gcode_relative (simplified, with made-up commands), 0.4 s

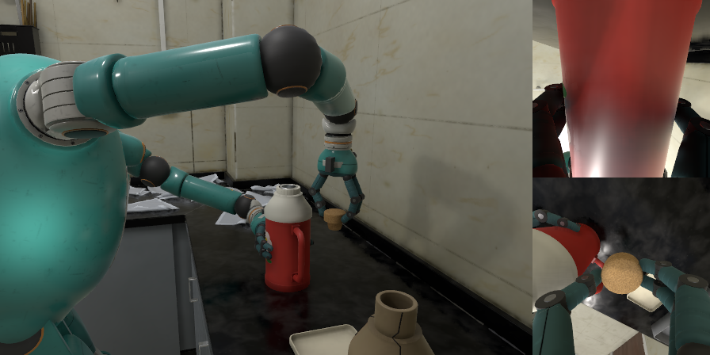R 530 -307 207, -1 1 -100, 35 -94 -1, 41, tips 0 -30 145, 12 29 146, -12 29 146. L 487 -194 97, -7 -98 -17, 100 -8 0, 103, tips 0 60 146, 12 -60 147, -12 -59 147. Base. Camera -47 -880 471, 55 81 -22, 83 -56 0

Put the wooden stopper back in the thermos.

T1 G91 G1 X-18.7 Y51.3 Z77.3 A0.0 B0.0 C0.0 S26.8
T2 G91 G1 X0.0 Y0.0 Z0.0 A0.0 B0.0 C0.0 S88.0
